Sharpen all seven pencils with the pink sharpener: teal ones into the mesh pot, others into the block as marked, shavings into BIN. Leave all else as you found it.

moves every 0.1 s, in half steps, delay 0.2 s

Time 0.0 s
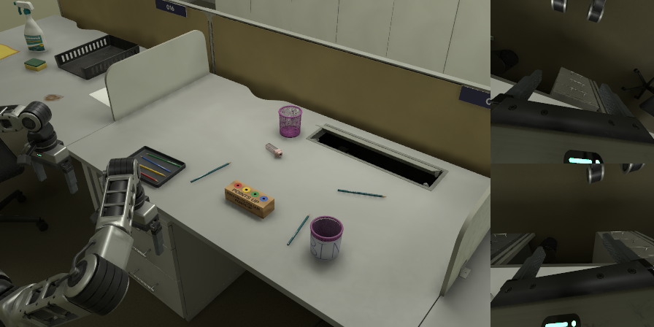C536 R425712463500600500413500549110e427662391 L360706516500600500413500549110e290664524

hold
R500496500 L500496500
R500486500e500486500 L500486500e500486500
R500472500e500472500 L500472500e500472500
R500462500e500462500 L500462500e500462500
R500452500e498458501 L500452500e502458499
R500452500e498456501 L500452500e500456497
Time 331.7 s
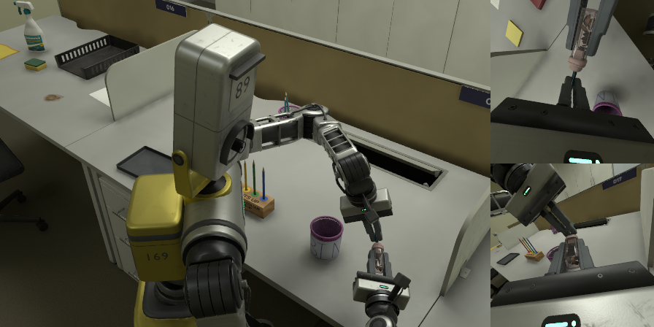C536 R566714452516500599599503484021e491743391 L569715466534594494407534515005e537676539

R500500500480500385500
R500502500481500386500e499500498
R500502500480500385500
R500500500480500385500
R500500500478500386500
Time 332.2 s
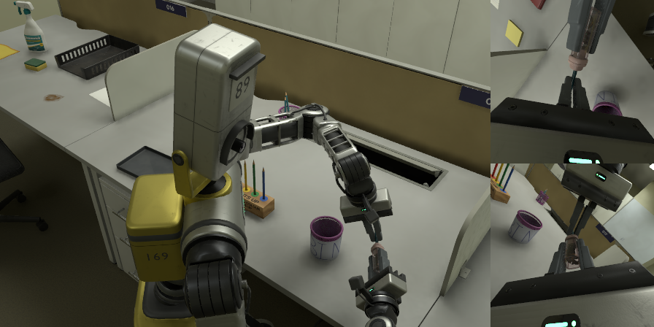C536 R566714452516500599546411492021e491743390 L569715466534594494407534515005e537676539

R500502500478500386500e502500499
R500500500480500385500
R500500500480500385500
R500502500480500385500
R500500500480500385500
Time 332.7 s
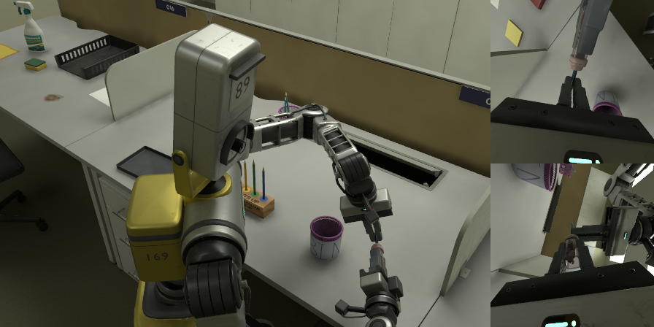C536 R566715452516500599441420510021e491743389 L569715466534594494407534515005e537676539

R502500499480500385500e501500502
R502500499480500385500
R500500500479500387500
R500500500479500387500
R500498500480500385500
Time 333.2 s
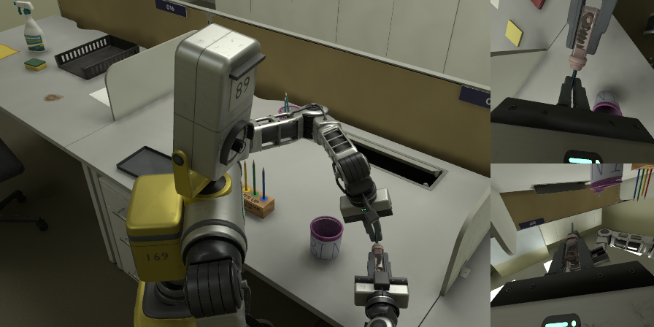C536 R566715452516500599403519516021e492743387 L569715466534594494407534515005e537676539

R502498503480500385500e501500504
R502500506481500386500
R501500509482500395500
R500500507487500419500
R501500504498500487500
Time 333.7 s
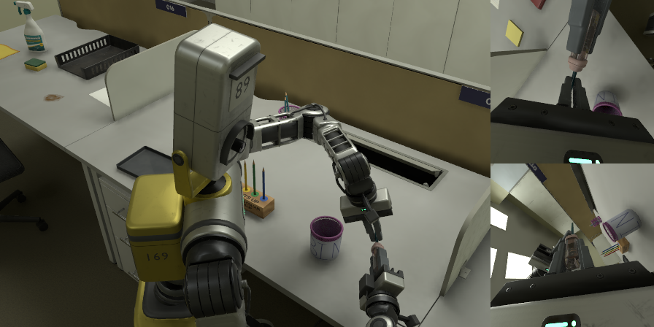C536 R566715453516500599473596504021e492742387 L569715466534594494407534515005e537676539

R501500504509500555500
R500500503517500593500e500502510
R500500503519500611500
R500500503521500617500
R500500503521500617500
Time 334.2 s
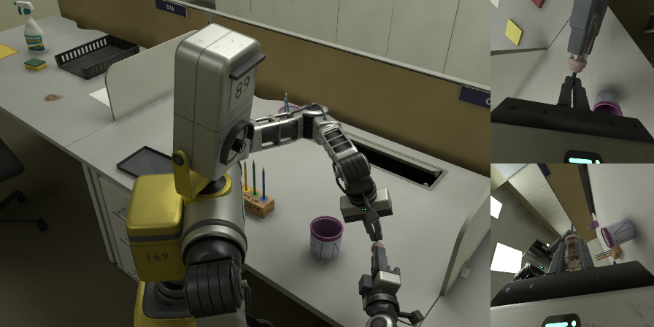C536 R567715454516500599468595505021e492742387 L569715466534594495407534515005e537676539

R500500503520500618500e500500510
R500500503520500618500
R500500503521500617500
R500500503521500617500
R500500503521500620500e500500510
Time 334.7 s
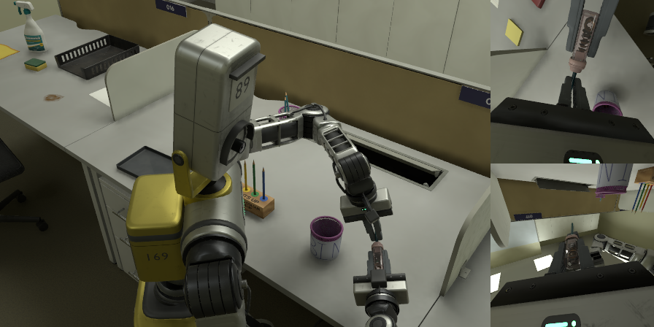C536 R566715454516500599402513516021e492743389 L569715466534594495407534515005e537676539

R500500503520500618500
R500500503521500617500
R500498503521500617500e499502513
R500498503521500620500
R500498503521500620500
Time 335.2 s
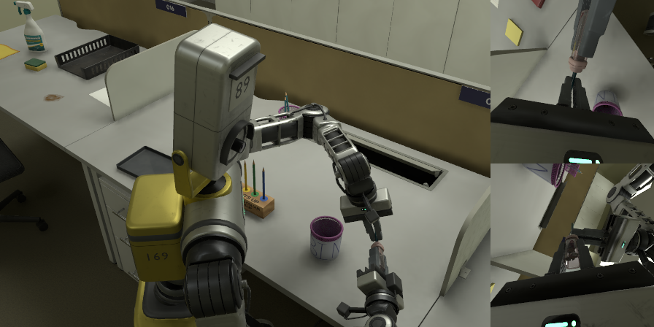C536 R566715454516500599445417509021e492743390 L569715466534594495407534515005e537676539

R500498503521500617500
R500500503521500617500e499500516
R501500504521500617500
R501500504521500617500
R500498503521500617500
